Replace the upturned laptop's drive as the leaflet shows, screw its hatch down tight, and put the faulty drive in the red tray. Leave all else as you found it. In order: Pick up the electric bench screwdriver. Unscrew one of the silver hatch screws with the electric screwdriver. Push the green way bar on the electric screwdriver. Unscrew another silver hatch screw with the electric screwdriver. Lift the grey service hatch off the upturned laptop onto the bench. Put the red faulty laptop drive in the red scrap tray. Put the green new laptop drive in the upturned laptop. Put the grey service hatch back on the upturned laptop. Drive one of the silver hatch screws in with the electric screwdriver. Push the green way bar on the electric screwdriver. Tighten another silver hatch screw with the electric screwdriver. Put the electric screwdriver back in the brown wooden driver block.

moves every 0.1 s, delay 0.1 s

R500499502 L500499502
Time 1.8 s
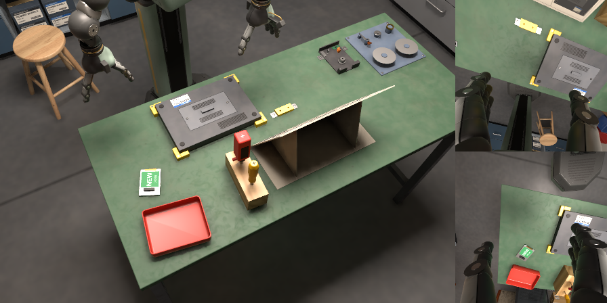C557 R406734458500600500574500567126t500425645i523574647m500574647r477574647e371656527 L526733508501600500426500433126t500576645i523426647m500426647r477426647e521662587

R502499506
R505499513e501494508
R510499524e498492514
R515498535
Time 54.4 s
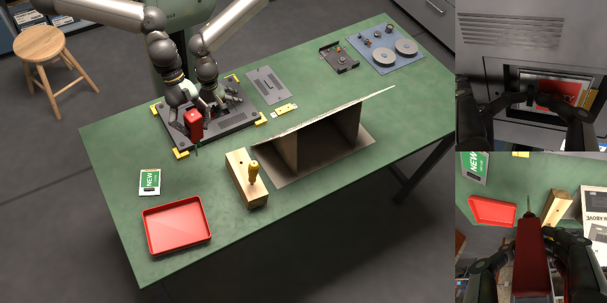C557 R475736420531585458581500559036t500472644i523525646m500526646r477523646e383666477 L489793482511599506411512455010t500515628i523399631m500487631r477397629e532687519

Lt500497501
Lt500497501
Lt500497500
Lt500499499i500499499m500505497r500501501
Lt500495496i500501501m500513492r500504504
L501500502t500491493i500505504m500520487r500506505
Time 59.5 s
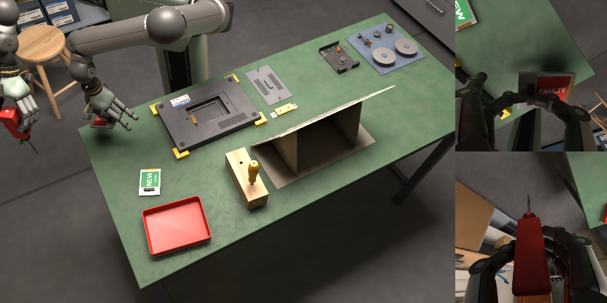C557 R345736423493585448599500485036t500472644i523525646m500526646r477523646e320666529 L399775457512599497406513531004t500510628i523421644m500489631r477414642e460675459

L504498497500496500500
L506498492500490500500
L510498487500483500500e507502496
L514498482500478500500e509497498
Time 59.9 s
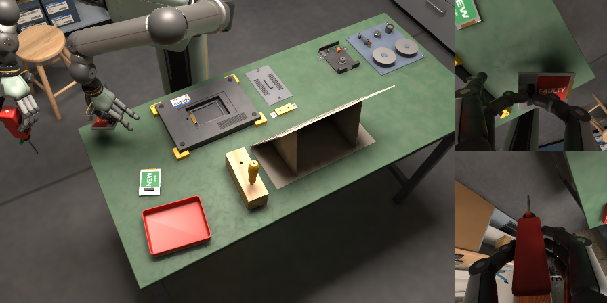C557 R346736424493585448599500485036t500472644i523525646m500526646r477523646e320666529 L401775455513599498403513521003t500510628i523421645m500489631r477414642e462675458

L516496478500473500500e512499496
L517496476500470500500
L518496474500469499500
L518497475500469499500e512500496
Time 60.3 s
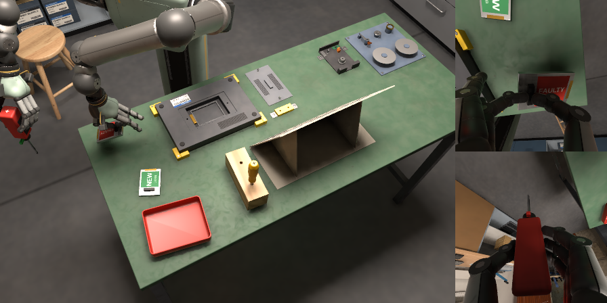C557 R346736423493585448599500485036t500472644i523525646m500526646r477523646e320666529 L407774445512599504403513480003t500510628i523421645m500489631r477414642e469676454

L518497475500468499500e512499497
R501498502 L518495476500470500500
L519496475500469500500
L519497474500469499500
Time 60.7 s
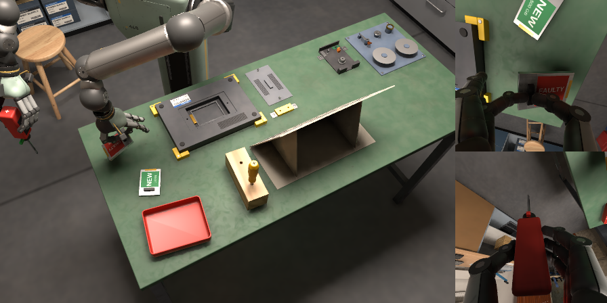C557 R345736424493585448599500485036t500472644i523525646m500526646r477523646e320666529 L413773435511599509419514442003t500510629i523421645m500489631r477414642e473676453

L519497474500469499500e511502497
L518496475500468500500e511501497
L518495475500469500500e513506495
L519496475500469500500e513510493
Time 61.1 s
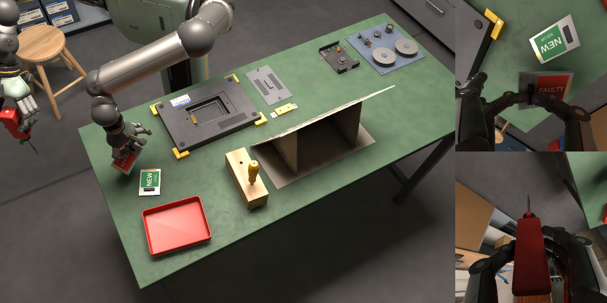C557 R346736423493585448599500485036t500472644i523525646m500526646r477523646e320666529 L422771422505599514460515409003t500510629i523421645m500489631r477414642e482679450

L519497475500469500500
L518497475500469500500e510506496
L518496475500469500500e508503498
L518495476500469500500e508505497
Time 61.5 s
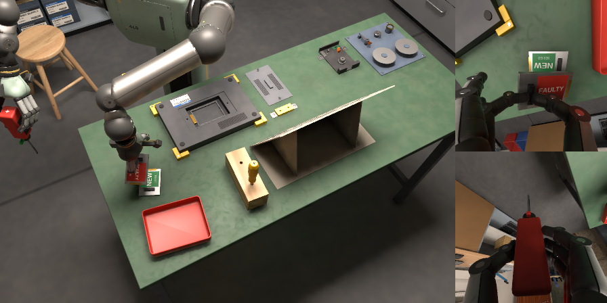C557 R346736423493585448599500485036t500472644i523525646m500526646r477523646e320666529 L429770411498599515506515401003t500510629i523421645m500489631r477414642e488681448

L518496476500469500500
L518497476500469500500
L519497475500469500500
L518496475500469500500
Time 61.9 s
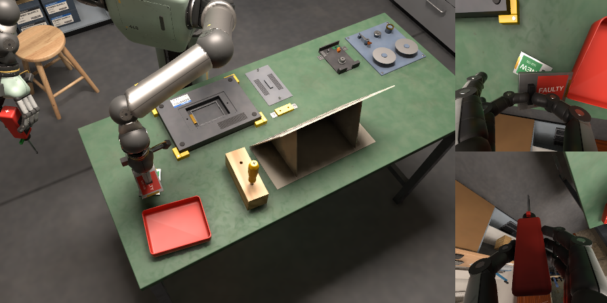C557 R346736423493585448599500485036t500472644i523525646m500526646r477523646e320666529 L436769401492599514545516412003t500510629i523421645m500490630r477414642e492684447

L518496476500468500500e504504498
L517496477500469500500e503502499
L518496476500469500500e503506498
L518497476500469500500
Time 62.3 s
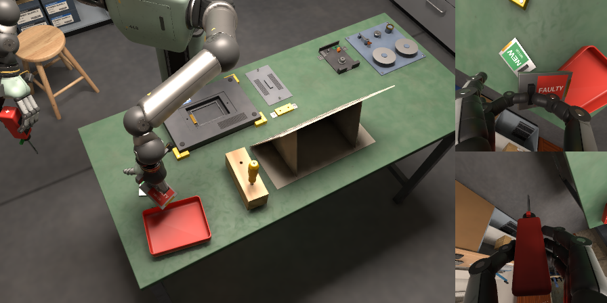C557 R346736423492585448599500485036t500472644i523525646m500526646r477523646e320665529 L443768390486599509580517443003t500510629i523421645m500490630r477414642e495686446

L517496476499469500500
L518496476499468500500
L517497478500470501500
L517498478500470501500e492506497
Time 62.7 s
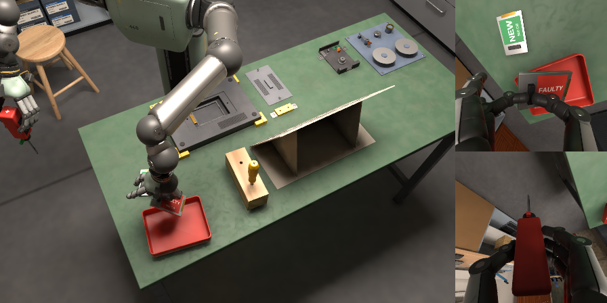C557 R346736423492585449599500485036t500472644i523525646m500526646r477523646e320666529 L451767378483599502598517486003t500510629i523421645m500490630r477414642e497690444

L515509481500474500500e493508497
L510517487499482500500t500487488i500501501m500516490
L505521494499490500500
L502516499
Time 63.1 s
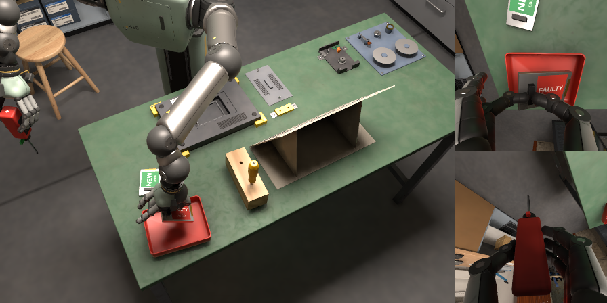C557 R346736423493585448599500485036t500472644i523525646m500526646r477523646e320666529 L456771369483598495596518523003t500510629i523421645m500489630r477414642e497694443

L501508502
hold
hold
L500498502500500500500
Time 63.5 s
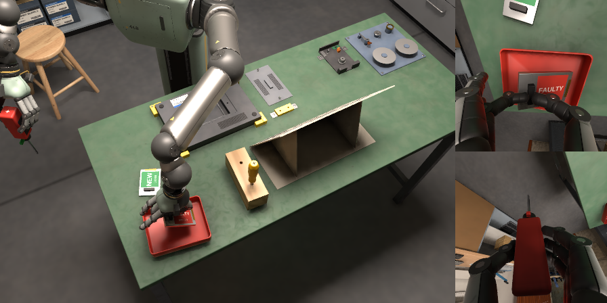C557 R346736423492585448599500485036t500472644i523525646m500526646r477523646e320666529 L457775369483598494595518526003t500510629i523422645m500489631r477414642e498696443

hold
hold
hold
hold
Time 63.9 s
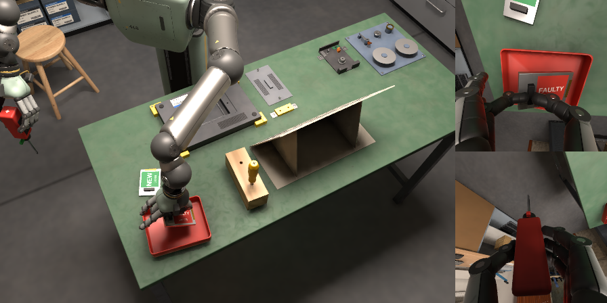C557 R346736423492585448599500485036t500472644i523525646m500526646r477523646e320666529 L457775369483598494595518526004t500510629i523422645m500489631r477414642e498696443

L500499503
hold
hold
hold
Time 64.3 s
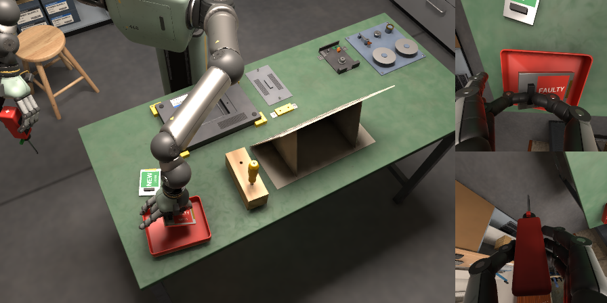C557 R346736423492585448599500485036t500472644i523525646m500526646r477523646e320666529 L457775369483598494595518526004t500510629i523422645m500489631r477414642e498696443

Li500488494r500495497
Li500487493
Li500487492r500495497
Li500490493r500495496
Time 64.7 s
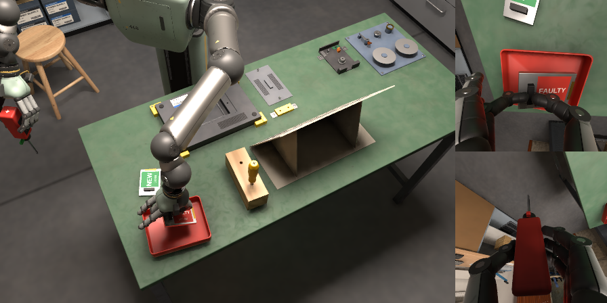C557 R346736423492585449599500485036t500472644i523525646m500526646r477523646e320666529 L457775369483598494595518526004t500510629i523414641m500488631r477411640e498696443

Li500490492m500518489r500495496
Li500490492
Li500491493
hold
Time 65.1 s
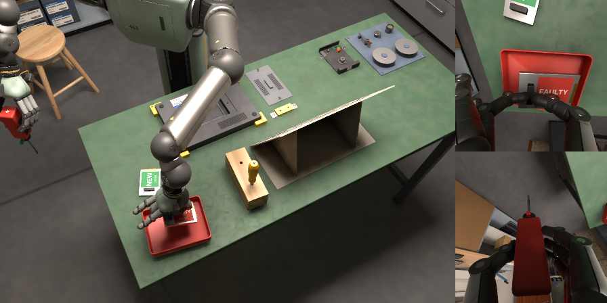C557 R346736423492585449599500485036t500472644i523525646m500526646r477523646e320666529 L457775369483598494595518526004t500510628i523402633m500488632r477409639e498696443

hold
L501502501501499497500
L501505499502498494500
L501509497503498492500
